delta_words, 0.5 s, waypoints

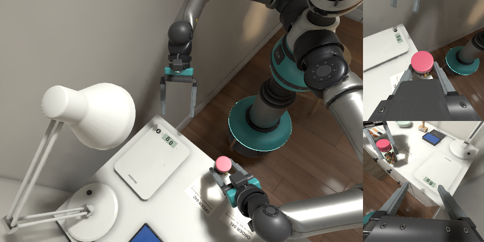R -56 572 308, -9 72 -69, -99 0 14, 80. L 73 616 141, -29 71 65, 91 -1 41, 50. Camera 691, -7 90 43, 100 8 0

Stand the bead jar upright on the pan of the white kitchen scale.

R left 11 up 15 near 32 tipnear 10 tipleft 2 L left 30 up 60 away 4 ccw 22 close 5
